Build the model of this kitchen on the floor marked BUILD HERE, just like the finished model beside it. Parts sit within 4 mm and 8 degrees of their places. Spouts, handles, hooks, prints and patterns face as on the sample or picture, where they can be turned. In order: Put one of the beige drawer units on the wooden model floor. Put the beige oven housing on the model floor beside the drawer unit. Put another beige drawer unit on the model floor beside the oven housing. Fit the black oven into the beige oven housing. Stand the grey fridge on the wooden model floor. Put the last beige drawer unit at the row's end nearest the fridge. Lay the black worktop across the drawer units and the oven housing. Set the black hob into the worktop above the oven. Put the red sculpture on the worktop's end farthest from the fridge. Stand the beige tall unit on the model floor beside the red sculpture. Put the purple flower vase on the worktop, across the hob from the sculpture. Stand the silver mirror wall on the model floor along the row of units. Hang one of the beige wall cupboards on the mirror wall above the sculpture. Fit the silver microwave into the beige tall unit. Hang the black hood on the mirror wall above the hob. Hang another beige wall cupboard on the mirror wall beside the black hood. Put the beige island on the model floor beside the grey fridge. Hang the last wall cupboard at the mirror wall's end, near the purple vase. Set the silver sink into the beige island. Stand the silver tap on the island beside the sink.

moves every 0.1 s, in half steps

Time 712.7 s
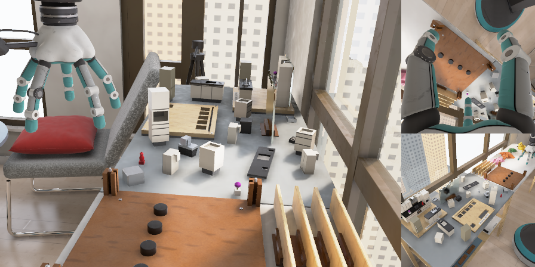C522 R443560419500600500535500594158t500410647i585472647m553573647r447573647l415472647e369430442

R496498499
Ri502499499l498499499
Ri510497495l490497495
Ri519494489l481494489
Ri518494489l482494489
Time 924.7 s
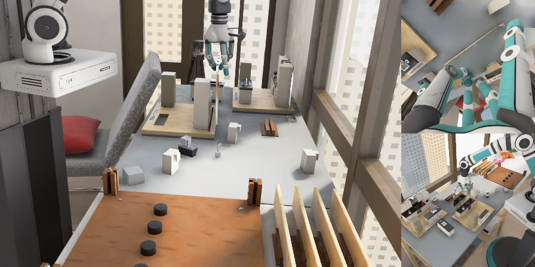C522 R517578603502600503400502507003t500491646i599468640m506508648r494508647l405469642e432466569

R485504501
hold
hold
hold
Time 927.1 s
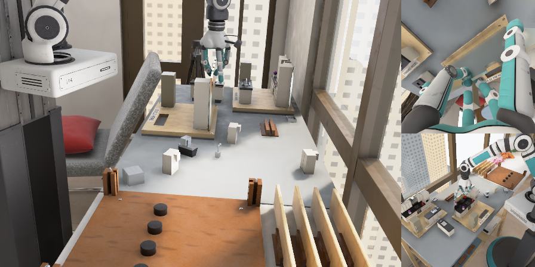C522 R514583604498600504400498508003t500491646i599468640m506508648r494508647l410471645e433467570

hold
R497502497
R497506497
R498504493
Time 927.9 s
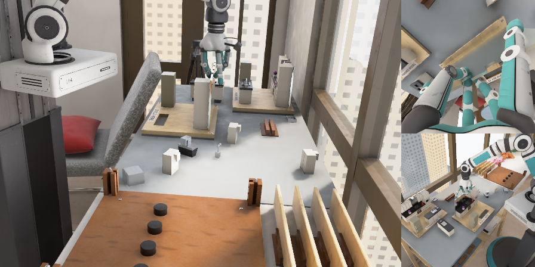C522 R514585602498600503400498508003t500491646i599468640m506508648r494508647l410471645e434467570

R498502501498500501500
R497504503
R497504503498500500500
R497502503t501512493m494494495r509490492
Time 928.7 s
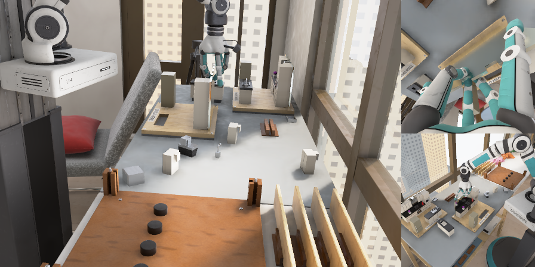C522 R514588604499600501400499508004t500491646i599468640m506508648r494508647l410471645e435468571

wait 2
R498498500t501509495m495495497r506492495
R498500500t500503498m498498499r502497498
Rt500499500m500501500r500501500
hold
Rt500499500m501501500r500501500
Rr500501500
Rt500497499m502502499r498502499
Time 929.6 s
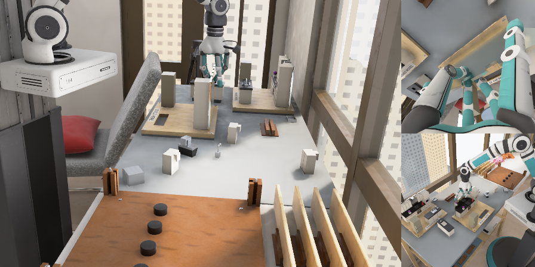C522 R514588604499600502400499508008t500489647i599468640m508510648r493510648l410471645e435469571

Rt500493499i504499497m503505499r497504499l492497496
Rt500492500i507498495r497504499l487496492
Rt500495501i507498495l486495491
Ri507498494l488496491
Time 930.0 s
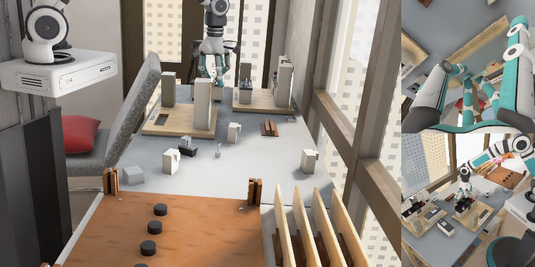C522 R514588604499600502400499508019t500482646i605466636m510514647r490514646l400468639e435469571

Ri505498495l489496491
Ri507498494l491497493
Ri508497493
Rl497499497
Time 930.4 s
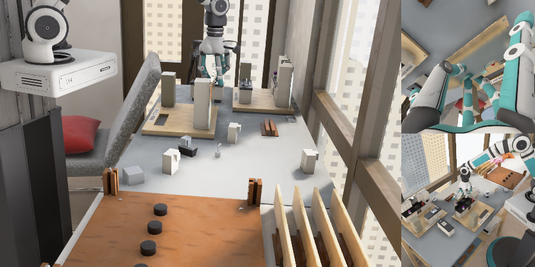C522 R514588604499600502400499508020t500482647i609465632m511515647r490514647l388464630e435469571

Ri503499497
hold
hold
R497486497l498499498
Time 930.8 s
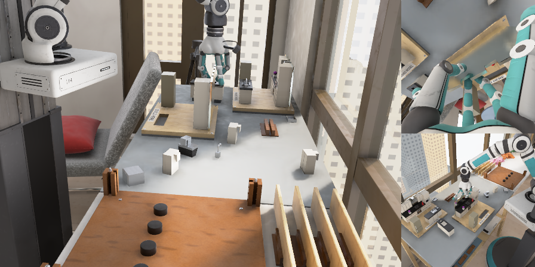C522 R514588604499600502400499508020t500482647i612463630m511515647r490514647l391465633e435469571

R497472497l498499498
R494452490
R491442477t500499500r499501500
R483452444t500495500m503504500r497504500l496499496
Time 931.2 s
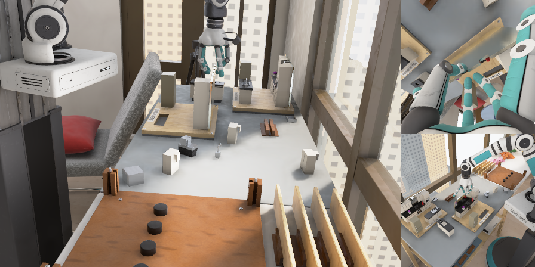C522 R513579601499600502400499508020t500482647i612463629m511515647r490514647l392464633e431465569

R474472413t500492500m505506500r495507500
R470484398t500490500m506509500r493509500l497499498
R470488398498502501500t500489500m507510500r493510500
R469492400493506502500t500489500m507510500r492510501l496499496
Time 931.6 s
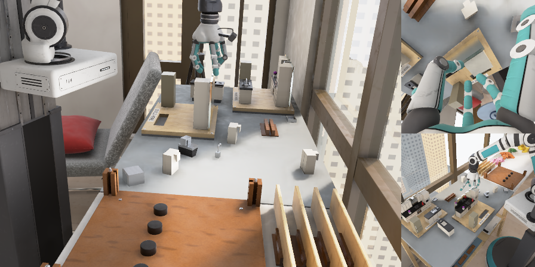C522 R507575581499600502400499509040t500471647i612463629m516523647r484523646l390464632e422460561

R469494400491508502500t500491500m506508500r494508501
R468496397489510503500r496505500
R468498397489512503500
R469502400489514503500
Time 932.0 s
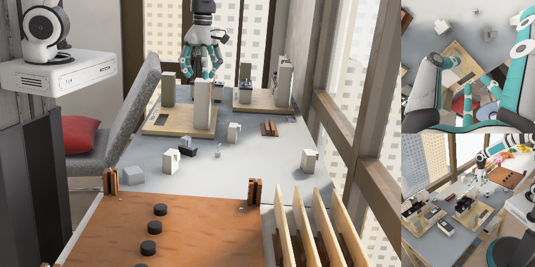C522 R501575559497600495401498516058t500463647i612463629m522530647r478530647l388463629e417457555

R471508400487512503500
R471520400487512503500
R472532405487512503500
R473544409487510503500
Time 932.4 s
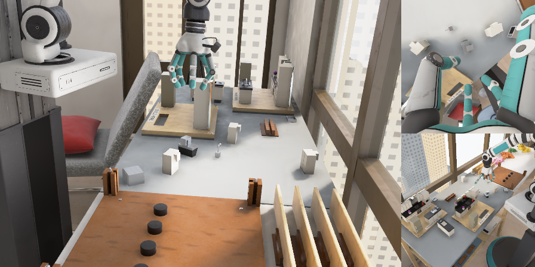C522 R495579537494599487403497526059t500462647i612463629m522530647r478530647l388463629e416457551

R474552413489510501500
R475560418489510501500
R476564420490510500500
R476568424490510500500
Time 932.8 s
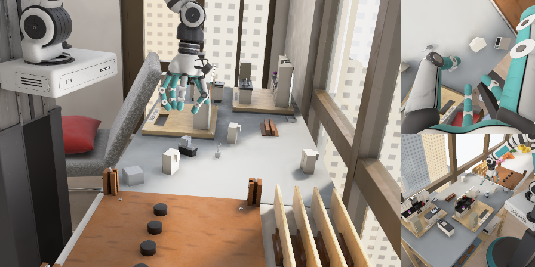C522 R490592519491598481406498533059t500462647i612463629m522530647r478530647l388463629e423460545

R477568426490508500500
R480564437492506500500
R484558455494504501500
R492544475496502499500
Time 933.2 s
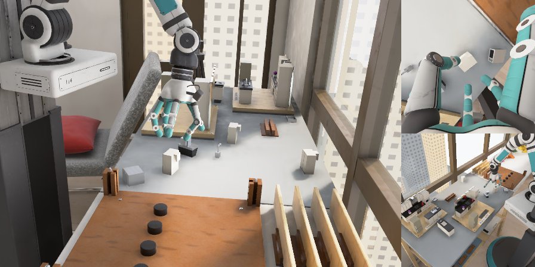C522 R485606506489596476408499538059t500462647i612463629m522530647r478530647l388463629e432466539

R496528491
R498512500
hold
hold
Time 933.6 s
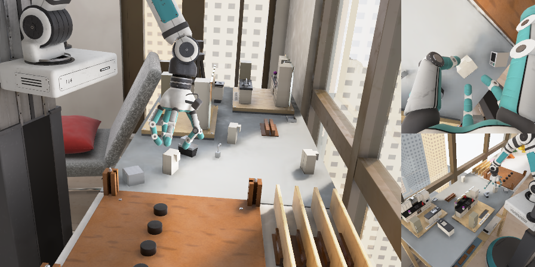C522 R485610505489596475408500539059t500462647i612463629m522530647r478530647l388463629e435467538

hold
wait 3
R498508500
R498518500
R498530500
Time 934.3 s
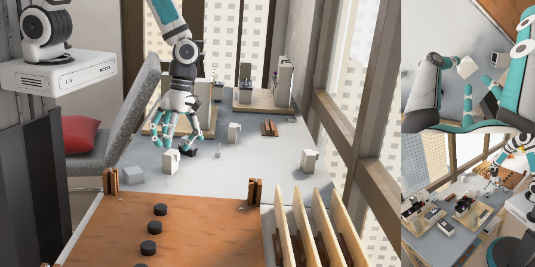C522 R485612505489596475408500538059t500462647i612463629m522530647r478530647l388463629e436468537

R498536500t500502500m498498500r501499500
R496534499m499499500
R496522499t500504499i499500501m497496499r502497499l501500501
R496510501t500502500i501500500m499498500r501499500l499500500
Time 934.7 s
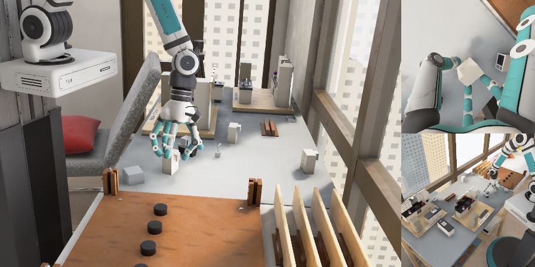C522 R485619505489596475408500539056t500465647i612463629m521529647r479529646l388463629e441472536

hold
Rt500504499i499500501m498497499r502498500l502501502
Rt500501500i500500499m499499500r500499500l501500500
Rt500504500i501500499m497496500r502497500
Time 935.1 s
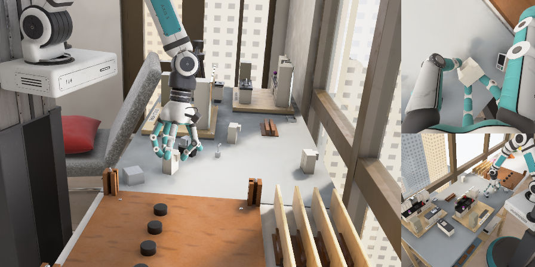C522 R485620505490596475408500539050t500468646i612464630m519526646r480528646l390464632e441472536

Rt500504500r504495500
Rm497496500r506493500
Rt500505500i502499498m497496500r503496500
Rm497496500r503496500
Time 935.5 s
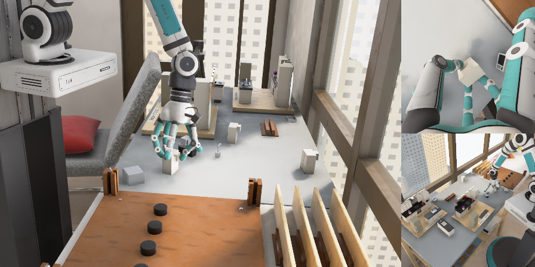C522 R485620505490596475408500539041t500471646i611464631m517523647r484523647l391465633e441472536

Rt500502499m499498499r500499499l496499497
Rt500505497i498500502m498496497r502496498l499500499
R499498498i495502504l502501502
R499490498t500507498i493502506m497495498r503495498l506502505
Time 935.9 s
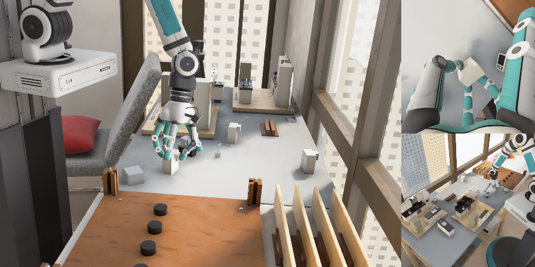C522 R485620505490596475408500539039t500472646i609464632m516522646r484523646l391465632e441472536

R496480499i494502505l506502505
R496474499i494502505l505502504
R498476500i496501503l504501503
R498486500l504501503
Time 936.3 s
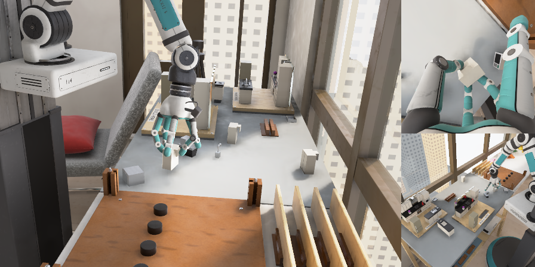C522 R485615505490596475408500539039t500472647i603466638m516522647r484522646l397467637e438470537

hold
hold
R500486502500498500500
R500472508
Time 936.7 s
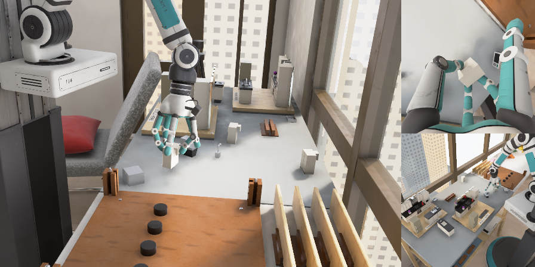C522 R485614505490596475408500538039t500472647i600467640m516522647r484522646l399467639e437469537

R502452519500496500500
R503434528500494500500
R508418541500492500500
R510412552500490498500
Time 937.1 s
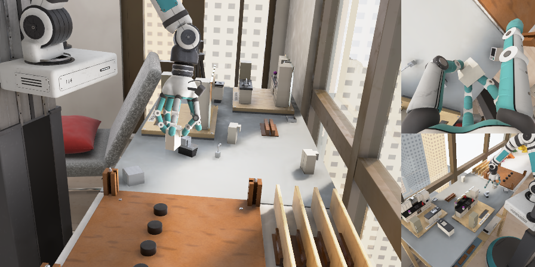C522 R487601511491596474406500534039t500472647i600467640m516522647r484522646l400467640e428463543

R513414563500486498500
R515422572502484500500
R520432579502484500500
R521438583500484500500t500507497m499495499r501495499
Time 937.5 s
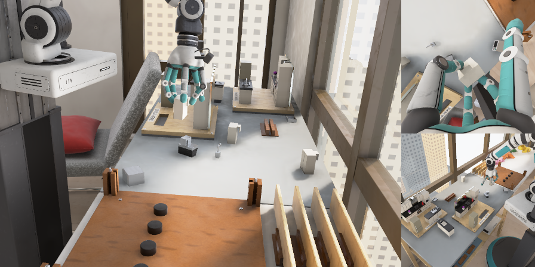C522 R491584527495596474403501523039t500472647i600467640m516522647r484522646l400467640e417457550

R519444589500482500500
R519448591500482498500
R520456594500486498500
R522460596502488500500
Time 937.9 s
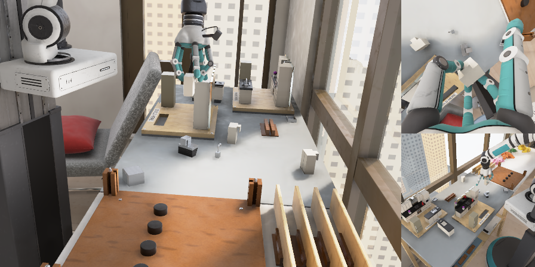C522 R496572547499596472401502511039t500472647i600467640m516522647r484522647l400467640e412456555

R523468598
R525474599
R525480601
R522486602
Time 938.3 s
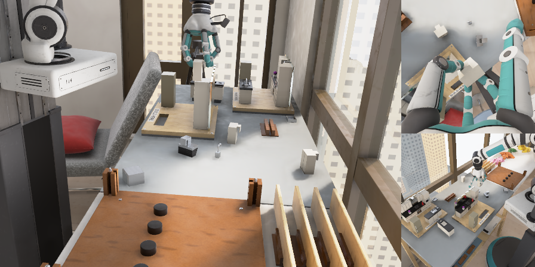C522 R502567569499596473400501508039t500472647i600467640m516522647r484522647l400467640e416457561

R523490600500500498500
R522494594
R518504579
R513514557
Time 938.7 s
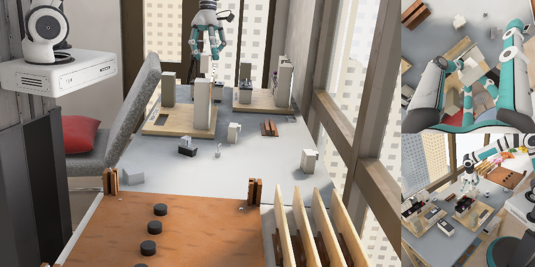C522 R507566590500596472400502508039t500472647i600467640m516522647r484522647l400467640e423461569

R505522528
R500522508
R496514499
hold
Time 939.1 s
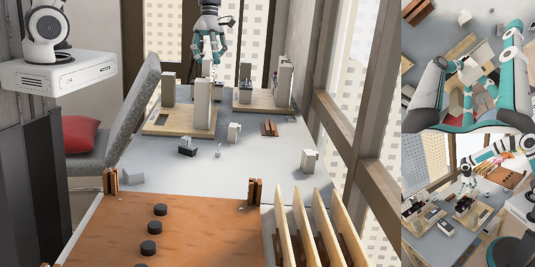C522 R508571594500596473400502508039t500472647i600467640m516522647r484522647l400467640e426464572

hold
hold
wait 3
R496502499500500502500
R498506500
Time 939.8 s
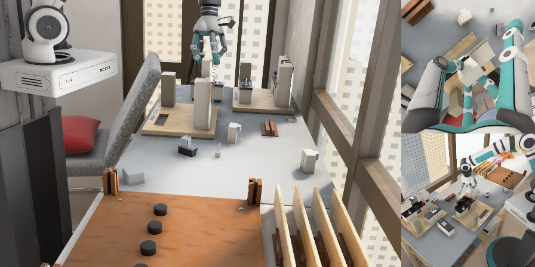C522 R508571594499596473400501508039t500472647i600467640m516522647r484522647l400467640e427464572

R498510500501500502500
R498510501501500504500
R498506500
R498504500
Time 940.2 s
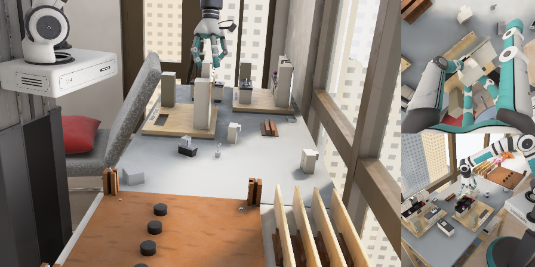C522 R508574594497596473400499508039t500472647i600467640m516522647r484522647l400467640e429465572

R496510499
R496518499
R496522499
R499520498
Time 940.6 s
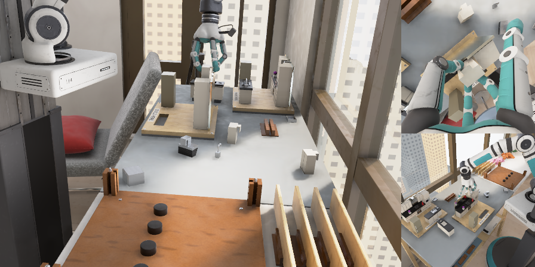C522 R508578594497596473400499508039t500472647i600467640m516522647r484522647l400467640e430466573

R501512496
R505502495
R506500493
R506502493
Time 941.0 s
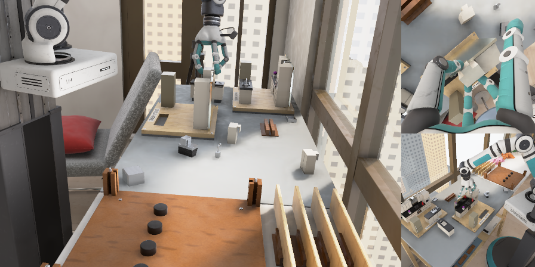C522 R510579593497596473400499508039t500472647i600467640m516522647r484522647l400467640e432467573

R503506497
R499510498
R496512499
R496512499
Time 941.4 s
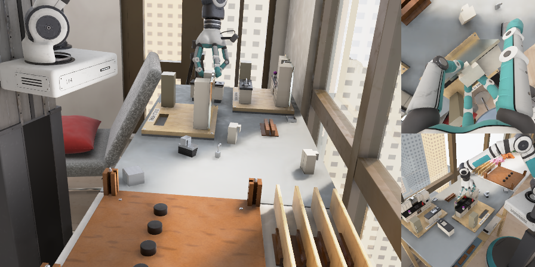C522 R510582593497596473400499508039t500472647i600467640m516522647r484522647l400467640e433468574

R498510500
R499508498
R497506497
R494506499
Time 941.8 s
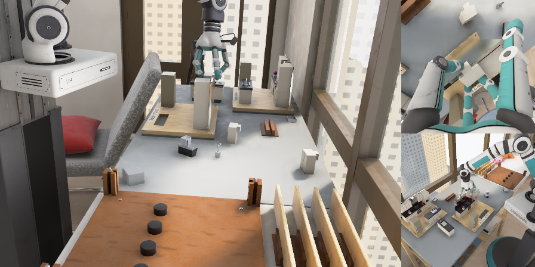C522 R510584593497596473400499508039t500472647i600467640m516522647r484522647l400467640e434468574

R494506499
R496508499
R498508500
R498508500
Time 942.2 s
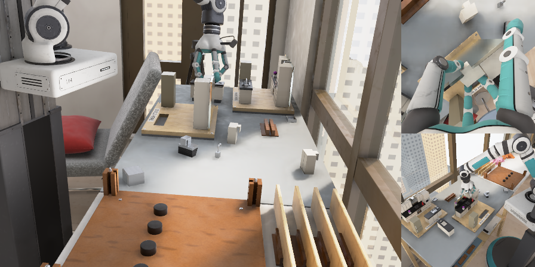C522 R510586593497596473400499508039t500472647i600467640m516522647r484523647l400467640e435469574

hold
hold
hold
Rt500503499i501500499m499497499r501497499
Rt500499500i501500500m500499500r500499500
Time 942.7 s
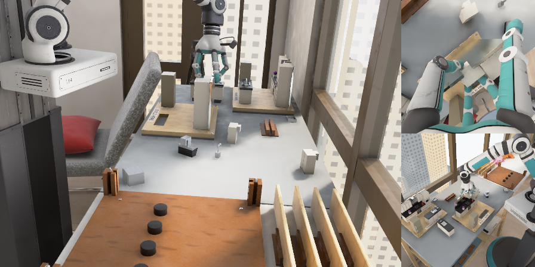C522 R510587593497596473400499508039t500472647i599468641m516522647r484523647l400467640e435469575

Rm500501500r500501500
Rm501501500r499501500
Rt500500499m501501500r499501500
Rt500499500i499500501m501501500r499501500
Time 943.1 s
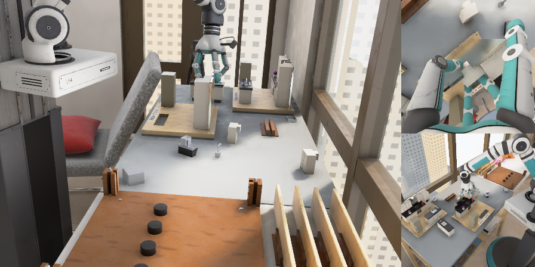C522 R510587593497596473400499508042t500470647i600467640m517524647r483524647l400467640e435469575

Rt500495500i499500501m503504500r497504500l499500499
Rt500494500i506498495m504505500r496505500l494498495
Rt500496500i507498494l492498494
Ri506498496m502502500r498502500l490497492
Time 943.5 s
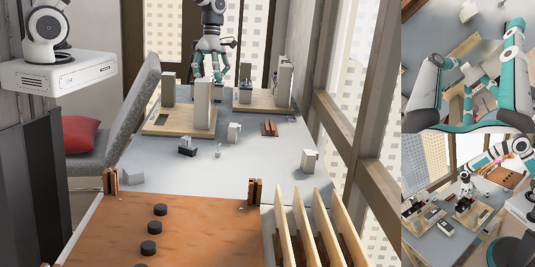C522 R510587593497596473400499508053t500465647i602467639m520528647r480528647l394466635e435469575

Ri511497491m501501499l493498494
Ri509497492m500500499l496498496
Ri506498495l497499497
R497496497i504499497
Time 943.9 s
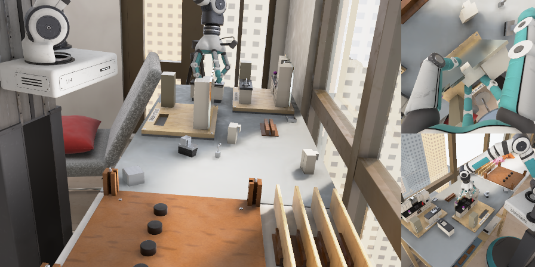C522 R510587593497596473400499508054t500465647i611464631m520528647r479528647l390464632e435469575

hold
R496494499l496499496
R498492500
R498492500
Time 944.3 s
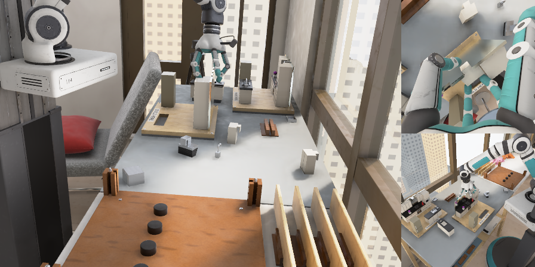C522 R510586593497596473400499508054t500465647i611464631m520528647r479528647l390464631e434469574

Ri502499498
hold
hold
R496486499i500500499
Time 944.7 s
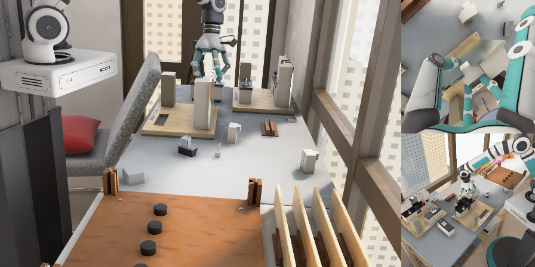C522 R510585593497596473400499508054t500465647i613463629m520528647r479528647l390464631e434469574

R497474497500502498500
R494460490499512496500
R492454482499524494500t500499500m501501500r500501499
R488462472500540490500t500495500i501500500m503504500r498504499
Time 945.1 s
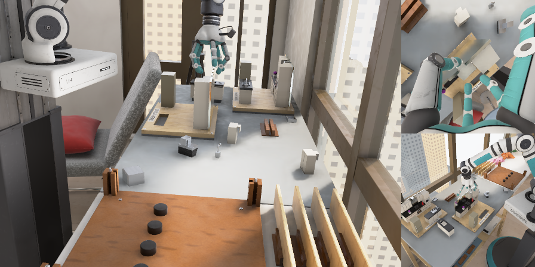C522 R509577591497596473402503521054t500465647i612464629m521528647r479529647l389464631e431466572

R485476468501550488500t500492500i500500501m505507500r495507500
R484482465501554486500t500489500i500500501m506509500r494509500
R484484463499556485500t500489500m507509500r493509500
R486484464499556485500t500489500m507510500r493510500
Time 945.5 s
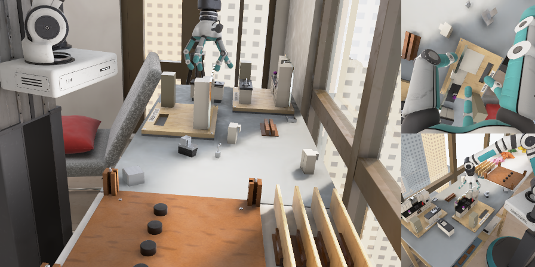C522 R506574583497597475420512558078t500453647i612464630m527538647r473538647l389464631e426462568

R486484466499554487500t500489500m507510500r493510500
R484484465501554488500t500488500m507510500r493510500
R484484465501556488500
R484484463499556487500
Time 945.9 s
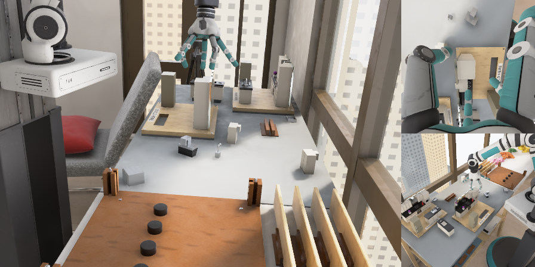C522 R503571576496597477452518586102t500440647i612464630m534548647r466548647l389464631e422460564

R486484464499556487500m502502500r498502500
R486484464499556487500
R484486463499554487500
R484490463499554487500
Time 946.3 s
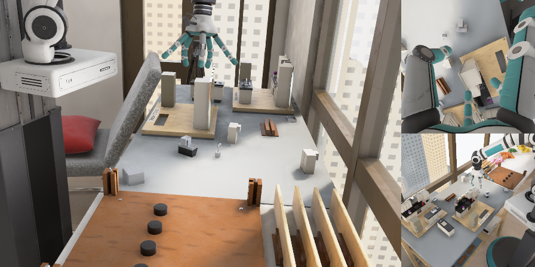C522 R501568568496598478493521597105t500439647i612464630m536549647r464549647l389464631e417458560

R484494465500556490500
R484498465500556490500
R484502465499556489500
R486508464499556489500
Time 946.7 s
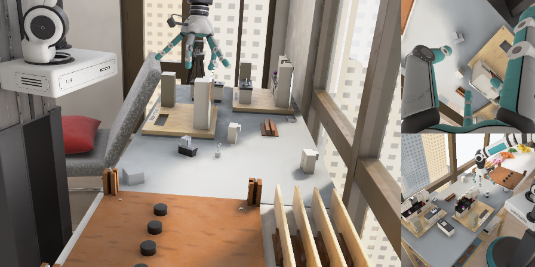C522 R498568561495598480536520591105t500439647i612464630m536549647r464549647l389464631e414456558

R486514464499554489500
R484516463499554489500
R484518465500556490500
R484522465500556490500
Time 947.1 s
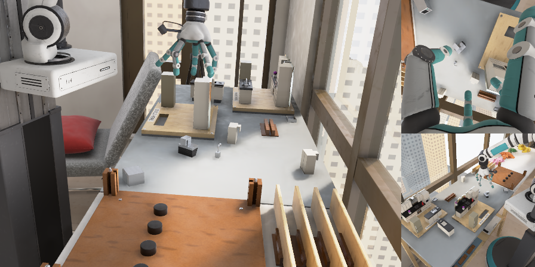C522 R495573553495598482572516568105t500439647i612464630m536549647r464549647l389464631e413456556

R484522463499556489500
R486522464499556489500
R486522464498556491500
R484522463498556491500
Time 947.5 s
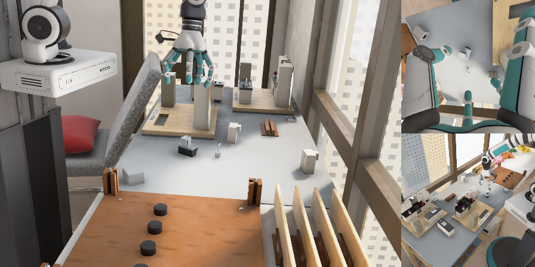C522 R492578546494598483594511532105t500439647i612464630m536549647r464549647l389464631e413456554

R484522465498556491500
R484522465500556492500
R486522464500556492500
R484522463498556491500
